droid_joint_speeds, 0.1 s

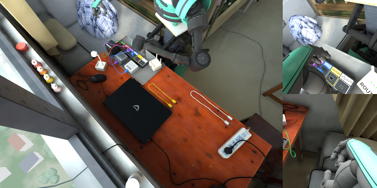R joints 10 39 18 125 59 -87 23, 462 -292 135, 0 37 -93, 100 0 0, 14, tips 18 26 106, 17 68 108, 6 43 75, -10 40 66, -22 39 60. L joints 60 60 -47 116 -69 90 129, 362 158 135, -15 4 -99, 28 96 0, 86, tips 15 4 124, 21 -98 125, 4 -97 125, -12 -98 122, -28 -98 106. Torso joints 207. Base. Camera 678 719 878, -18 -37 -91, -86 51 -3

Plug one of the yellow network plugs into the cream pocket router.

[-0.02, -0.01, 0.03, 0.01, 0.01, 0.00, -0.01, 0.85, 0.000, 0.000, 0.000, 0.000, 0.000, 0.000, 0.000, 0.000, 0.000, 0.000, 0.000, 0.000, 0.000, 0.000, 0.000, 0.00, 0.00, 0.00, 0.02, 0.00, 0.00, 0.02, 0.10, 0.000, 0.000, 0.000, 0.000, 0.000, 0.000, 0.000, 0.000, 0.000, 0.000, 0.000, 0.000, 0.000, 0.000, 0.000, 0.000, -0.005, -0.011, 0.39]
